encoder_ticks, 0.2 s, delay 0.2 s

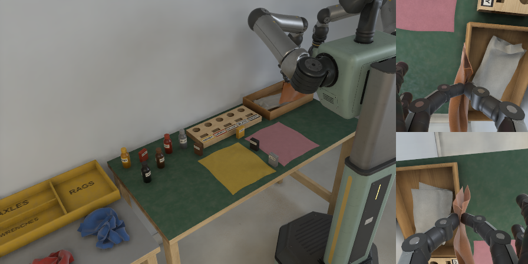R joints 118 41 -120 111 -70 12 -30, 516 -222 223, 6 1 -100, -99 -14 -6, 0, tips 0 -11 146, 23 78 145, 0 5 147, -23 77 145. L joints 113 4 -110 98 -70 16 12, 489 -33 224, 6 1 -100, 99 15 6, 0, tips 0 10 143, 23 -78 145, 0 -3 142, -23 -77 145. Torso joints 776. Base. Camera -824 1104 1083, 75 -34 -57, -45 -89 -6
3386,2518,683,3316,1249,2182,1701,0,0,-11,146,23,78,145,0,5,147,-23,77,145,3330,2094,797,3162,1255,2233,2182,0,0,10,143,23,-78,145,0,-3,142,-23,-77,145,776,0,0,2048

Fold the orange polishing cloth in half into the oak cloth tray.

3351,2433,687,3156,1267,2198,1637,0,0,23,123,23,78,144,0,-42,106,-23,78,145,3333,2085,741,3043,1276,2251,2074,0,0,-17,126,23,-78,145,0,31,117,-23,-77,146,776,0,0,2048
